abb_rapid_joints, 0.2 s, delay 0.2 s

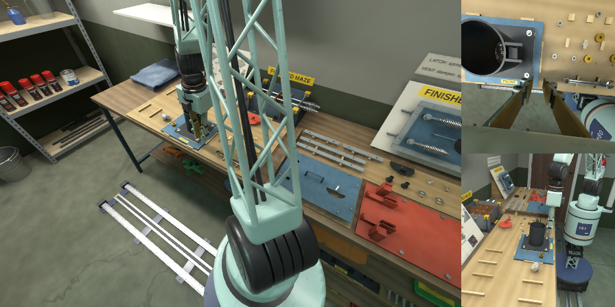R joints 35 27 130 2 22 56, 494 -318 84, 2 0 -100, -100 5 -2, 28. Torso joints 105. Base. Camera 23 145 678, 37 -56 -74, -83 -55 0
MoveAbsJ [34.8,26.8,130.3,1.8,22.0,56.5], vmax, fine, tool0;
g_MoveTo 28.2;
Set_torso [105.2];
Set_base [0.0,0.0,0.0];

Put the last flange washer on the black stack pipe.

MoveAbsJ [46.8,26.7,130.7,-0.2,22.5,44.5], vmax, fine, tool0;
Set_base [-0.1,-0.1,0.0];
